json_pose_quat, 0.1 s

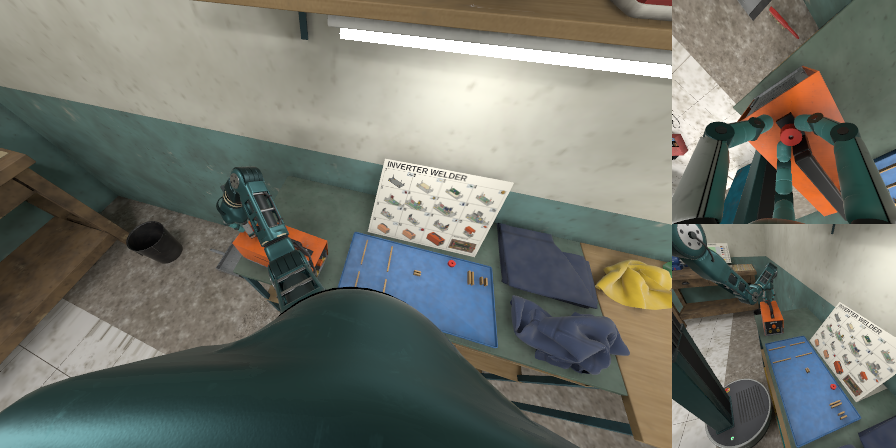R 432 382 150, 0 0 -100, 26 -97 0, 31, tips 0 -24 153, 20 12 153, -21 12 153. Base. Camera 99 14 804, 53 10 -84, 19 -98 0
{"arm": {"position": [0.432, 0.382, 0.150], "rotation": [0.001, 0.991, 0.131, 0.001], "gripper": 0.031, "thumb": [0.000, -0.024, 0.153], "index": [0.020, 0.012, 0.153], "middle": [-0.021, 0.012, 0.153]}, "base": [0.000, 0.000, 0.000]}

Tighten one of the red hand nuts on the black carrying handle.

{"arm": {"position": [0.437, 0.382, 0.150], "rotation": [0.001, 0.997, -0.082, 0.000], "gripper": 0.017, "thumb": [0.000, -0.020, 0.151], "index": [0.015, 0.009, 0.150], "middle": [-0.015, 0.009, 0.150]}}
